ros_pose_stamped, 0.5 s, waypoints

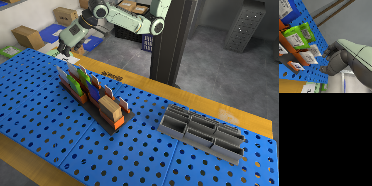R 486 -428 292, -21 -52 -83, 92 -40 2, 34, tips 19 30 148, 31 82 150, 8 83 150, -13 48 80. Camera 1048 95 774, -62 -18 -76, -29 96 1
pose: {position: {x: 0.4856, y: -0.4281, z: 0.2923}, orientation: {x: 0.802, y: 0.521, z: -0.239, w: 0.169}}
gripper: {position: 0.0336}
thumb: {thumb_x: 0.0192, thumb_y: 0.0297, thumb_z: 0.1483}
index: {index_x: 0.0309, index_y: 0.0824, index_z: 0.1497}
middle: {middle_x: 0.0082, middle_y: 0.0825, middle_z: 0.1497}
ring: {ring_x: -0.0132, ring_y: 0.0484, ring_z: 0.0797}

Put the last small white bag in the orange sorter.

pose: {position: {x: 0.3838, y: -0.3778, z: 0.3022}, orientation: {x: 0.805, y: 0.522, z: -0.235, w: 0.155}}
gripper: {position: 0.0591}
thumb: {thumb_x: 0.0191, thumb_y: 0.0178, thumb_z: 0.1484}
index: {index_x: 0.0309, index_y: 0.0949, index_z: 0.1497}
middle: {middle_x: 0.0082, middle_y: 0.0949, middle_z: 0.1497}
ring: {ring_x: -0.0132, ring_y: 0.0486, ring_z: 0.0791}
